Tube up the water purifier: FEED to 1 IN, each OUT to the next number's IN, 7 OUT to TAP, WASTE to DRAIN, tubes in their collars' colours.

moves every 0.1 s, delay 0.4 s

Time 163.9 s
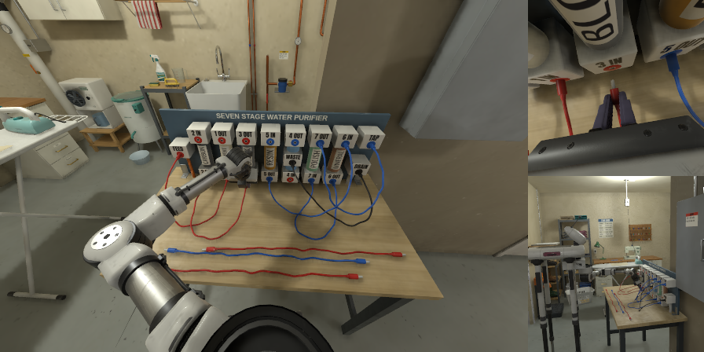C541 R482640388503591542600500493013e427592292

R504498506501499500500
R505498509
R504501509
R501502509
R500501509
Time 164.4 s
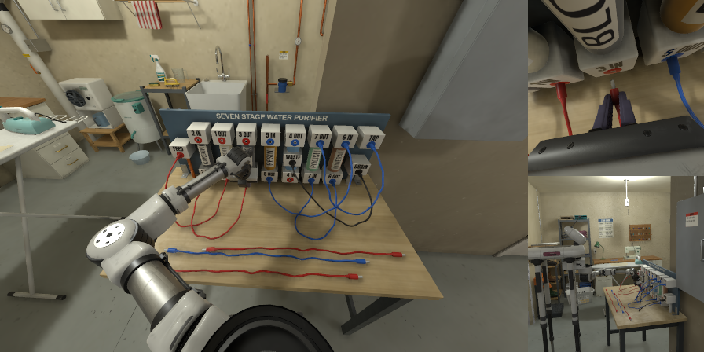C541 R482640389503591542600500493013e427592292

R501500510
R501500510501500500500
R501500510502500500500
R501501509
R501501509503500500500
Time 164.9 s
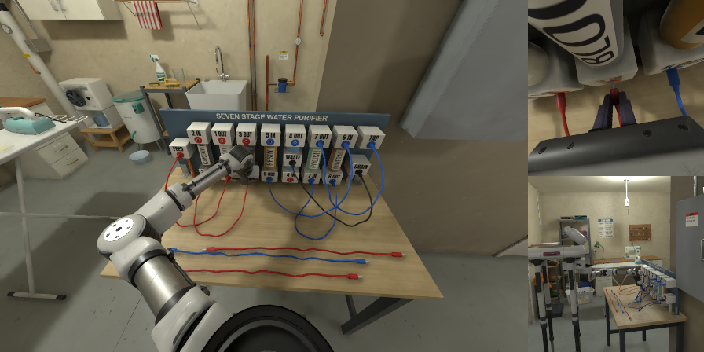C541 R484640394503590543600500494013e430592296

R501501509
R501501509503500499500
R501501510503500499500
R501501510504500500500
R502501511
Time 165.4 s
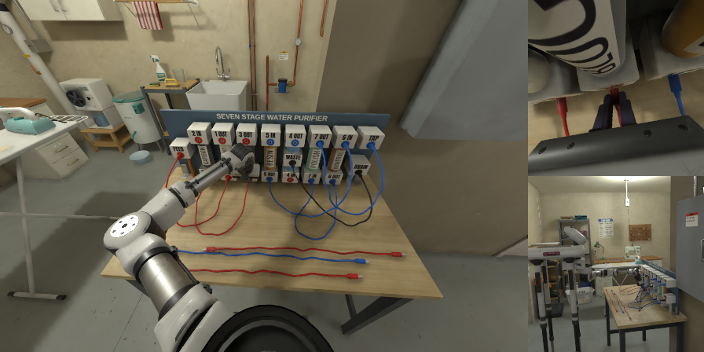C541 R484640397502590543600500494013e431592298

R502502512
R502502513505501499500
R501501511504501499500
R501501505502500500500
R500500501501500500500e498497498
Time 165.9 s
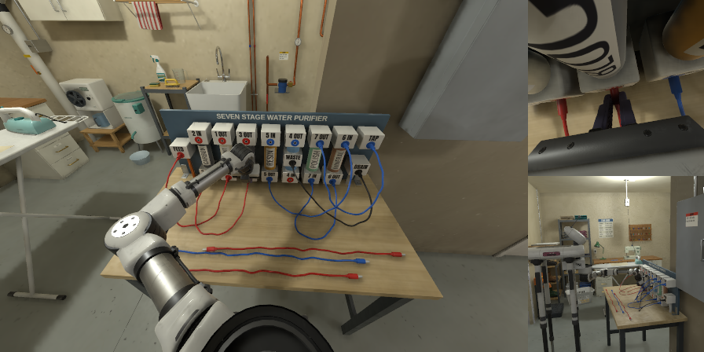C541 R484640397502590543600500494013e431593298

R500500499
R501500499500500500500
R501500499500500500500
hold
hold
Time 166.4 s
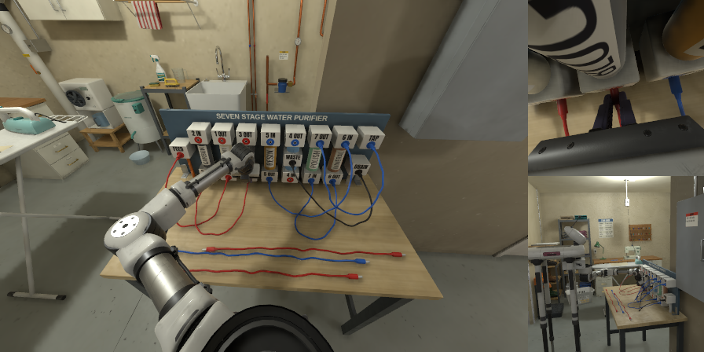C541 R484640396502590543600500494013e431592297

R500500499499500500510
hold
hold
hold
R500495496
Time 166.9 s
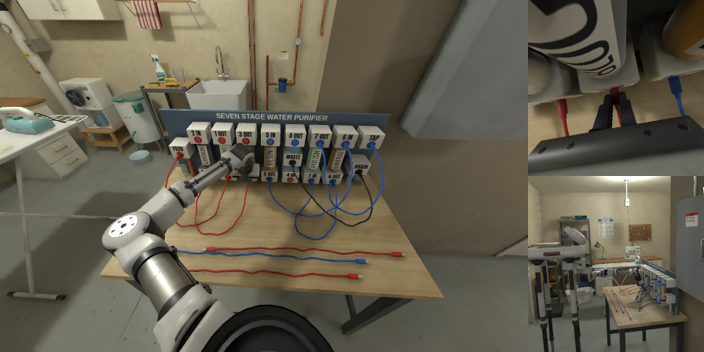C541 R484640396502590543600500494013e431592297

R500485491
R504475482500504500500
R511468473500510500500e488485485
R520467465500515500500e488485484
R528471461500518500500
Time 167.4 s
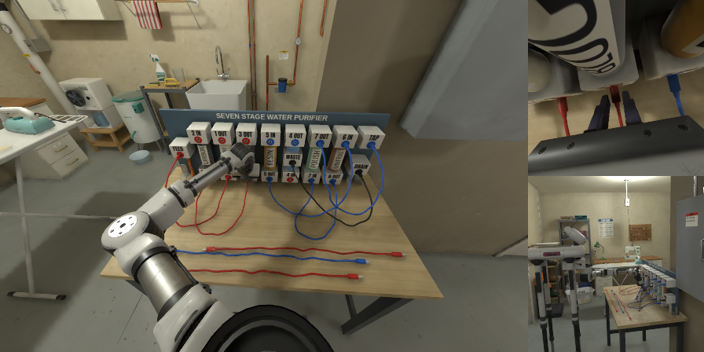C541 R484639395502591542600500494023e431591297

R535478460500520500500
R539483461500520500500e496493494
R542487462499520500500
R545491463499520500500
R547496464499520499500e504500508
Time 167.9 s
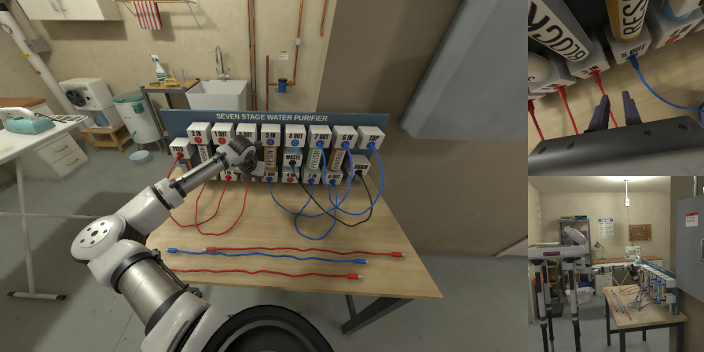C541 R491625381510590542597501476023e426586291

R547499464500520499500
R546501463500520500500
R546503462500519500500
R544506461499519500500e513503517
R542509460499519500500e512502516
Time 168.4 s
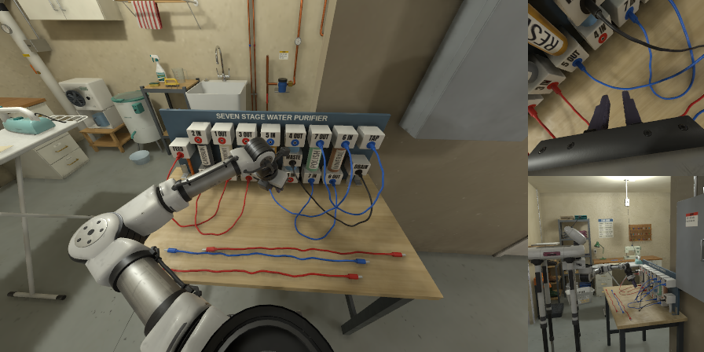C541 R512619362523590536583500444023e426584291

R540510459500520500500e512505516
R539512457500520499500e516506517
R536514456500519500500
R534514455500519500500
R533517454499520500500
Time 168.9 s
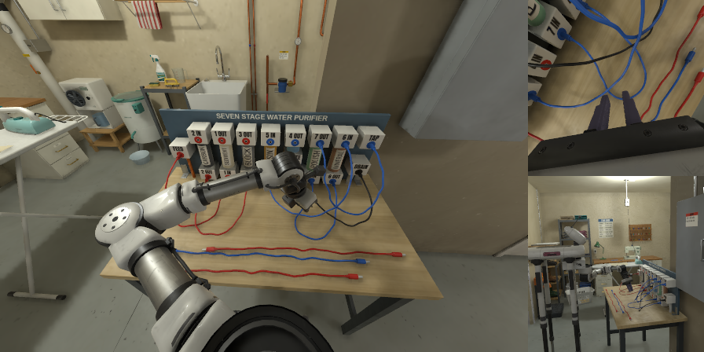C541 R537622340534591524557500418023e431585298

R532518454499520500500
R530521455500519500500e526509521
R529523455500519500500e527509521
R524523462500517500500
R518520473500512500500
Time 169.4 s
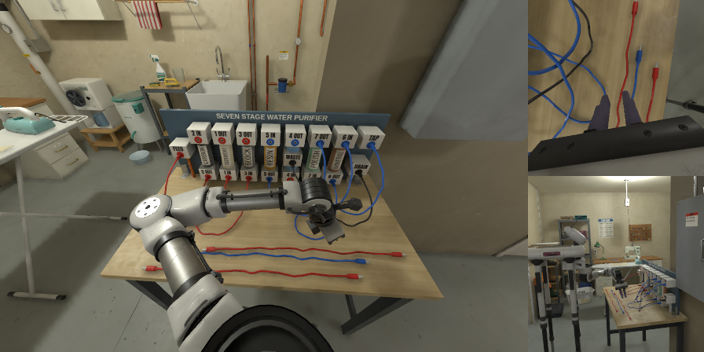C541 R555629317541591511525500403023e440589308

R510515486500506500500
R504507495
R501502499499501500500
hold
hold
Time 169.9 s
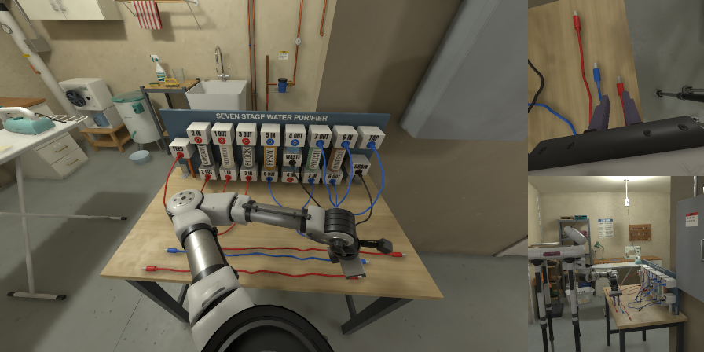C541 R566639299542591500499501400023e453594317

hold
R502505499501501499500
R505512498501502499500
R505518498500502500500
R503520499500502500500
R500517499500501500500
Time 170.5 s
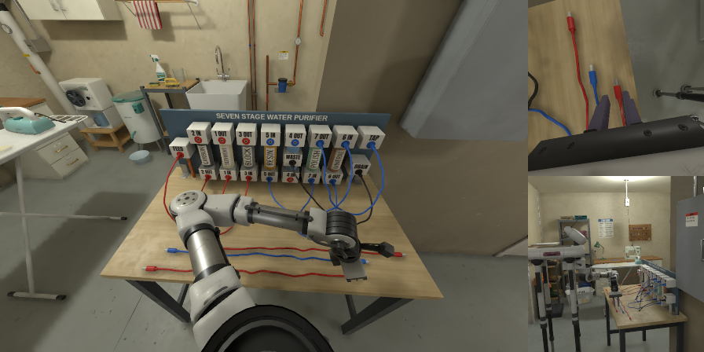C541 R567641298542591498496500400023e454595318

R499513500
hold
R500503500
hold
hold
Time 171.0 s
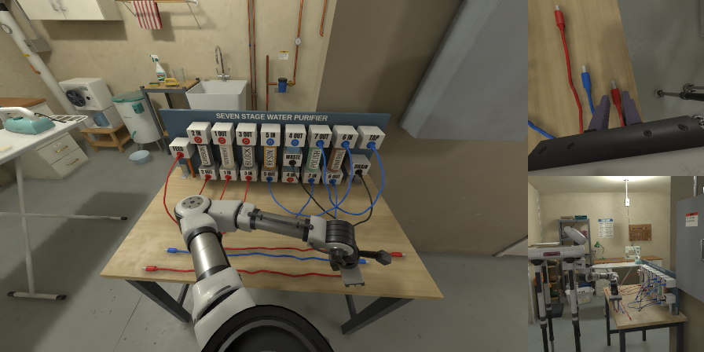C541 R569649297543590497493500400023e456600317

R500501500500500500477
hold
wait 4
R499495502500499500500
R496484504499497500500e496487500
R491471509497494500500e490482497
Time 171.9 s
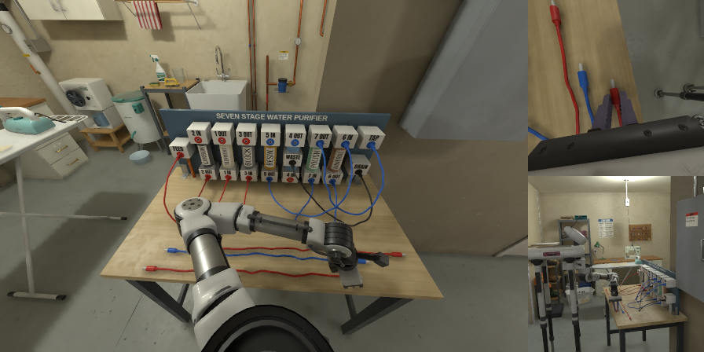C541 R568651297543590497493500400014e455601317

R486460517494489500500
R483455524491485499500
R482455528490483499500
R481457530490483498500
R481458531491483498500e483486487
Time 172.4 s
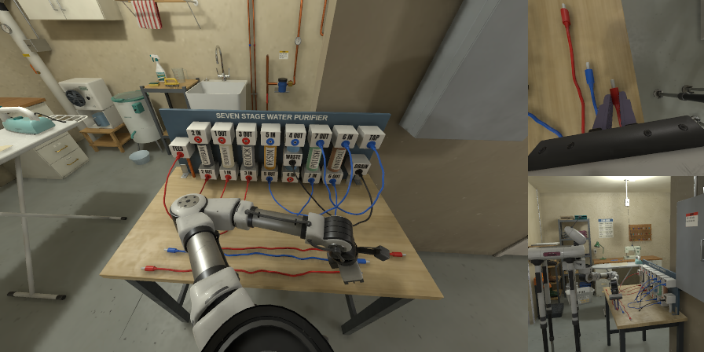C541 R567644299543590498498498400013e453597317

R481459532491483497500e484486487
R481459533491483497500e487488489
R481460534491484496500e489490490
R481460535492484496500
R482461535492483495500
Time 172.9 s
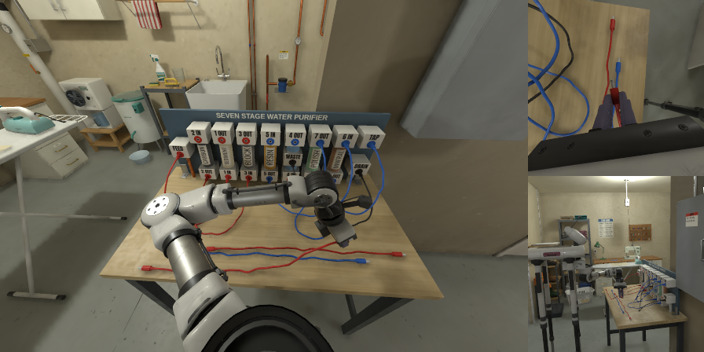C541 R558622313546589496526482405013e443590310

R482461536492483495500
R481465538492483494500
R478471542493483494500
R476480545494483493500e493494492
R475490547494483493500
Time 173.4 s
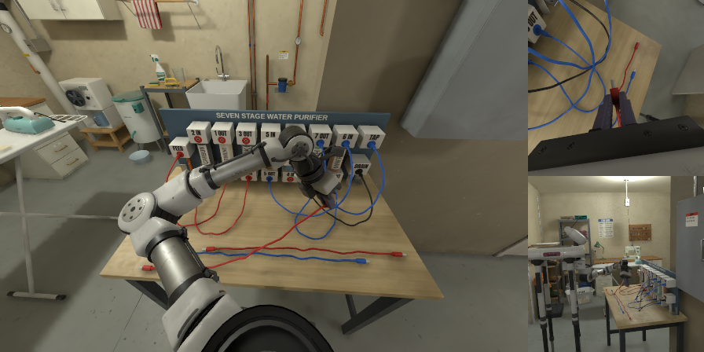C541 R548601330553585497550466420013e437584305

R476504546494483493500
R479522542495483493500
R485537536495483492500e493529490
R490546528496483492500e492531487
R493550521496483492500
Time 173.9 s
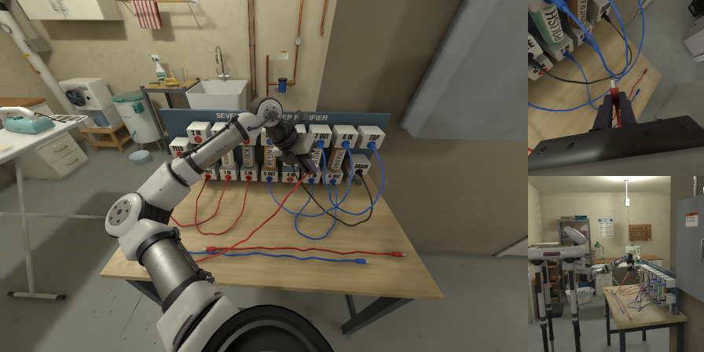C541 R537588352562578503566451443013e435582302

R496552517497483492500
R498552517497483491500e497539482
R499553517498483491500e499537482
R500552519498483491500
R502551523499484492500
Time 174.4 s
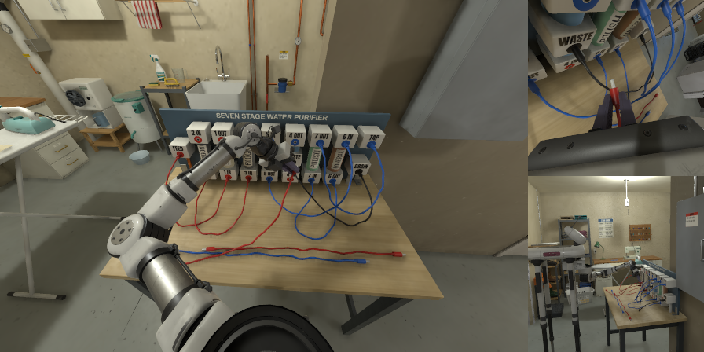C541 R530604368569571515571438466013e431596297

R503541524499488494500
R504527523
R503513517
R502505508e503498505
R500501502
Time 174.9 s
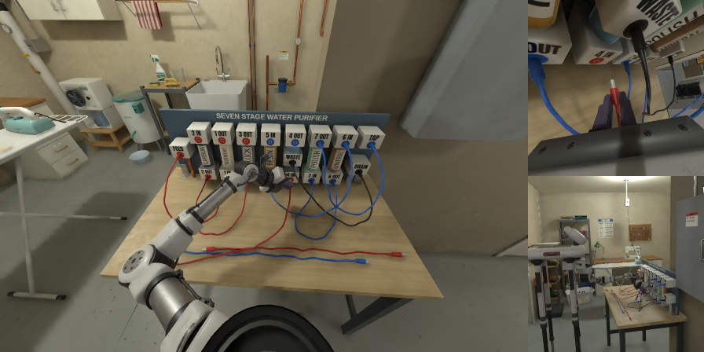C541 R530633379572560535566425492013e432616289

hold
hold
R502497505
R504495509500499500500
R505496510
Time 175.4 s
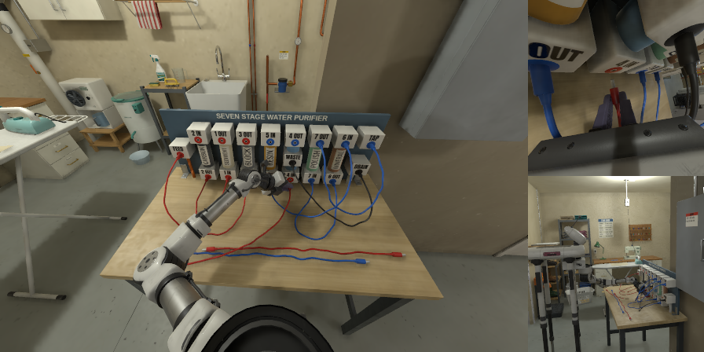C541 R531641386572558538564423496013e436620291

R503500509
R502501509
R500500510
R500499511
R500500513502499500500
